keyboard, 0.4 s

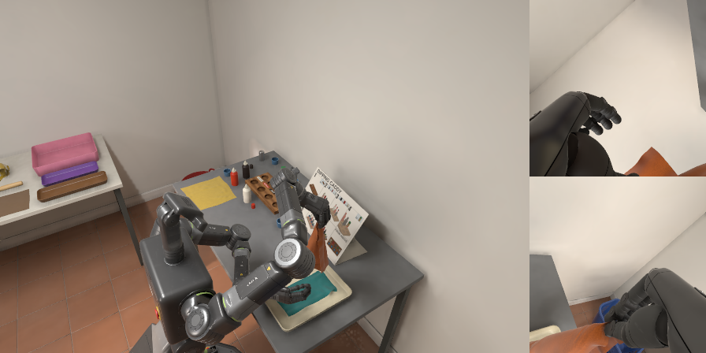R 188 869 927, 20 98 -6, 93 -21 -29, 0, tips 15 39 126, 22 50 126, 4 50 126, -13 47 121, -28 49 110. L 107 1082 812, 77 1 64, -64 0 77, 66, tips 15 -7 124, 21 -88 125, 4 -89 125, -12 -88 122, -28 -90 109. Base. Camera 1281, -1 58 81, 100 2 0

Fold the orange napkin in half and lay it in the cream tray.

R> a1 w2 e3 L> d6 r1 s3 q1 x3 index 0 1 0 middle 0 1 0 little 0 1 0
